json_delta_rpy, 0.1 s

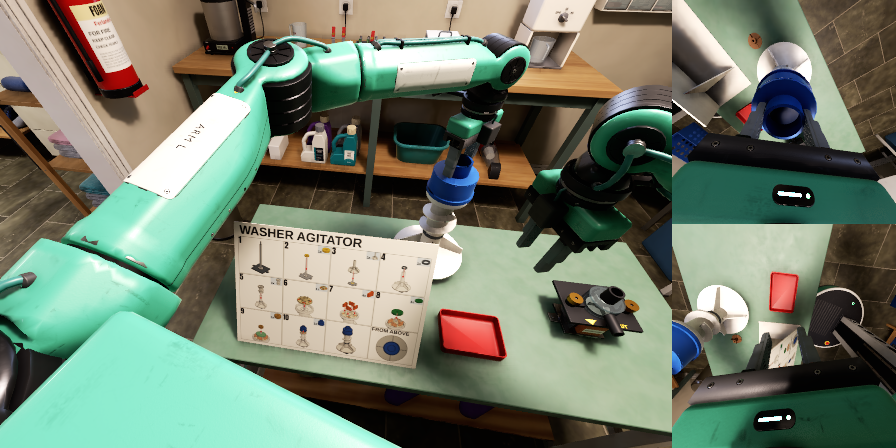R 504 -148 341, 0 0 -100, -86 -50 0, 38. L 714 -9 326, -1 1 -100, 87 -50 -1, 52. Base. Camera 130 30 700, 63 27 -73, 39 -92 0

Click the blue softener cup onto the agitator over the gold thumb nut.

{"left": {"position": {"x": -0.1, "y": 0.1, "z": -2.3}, "grip": 0.38}}
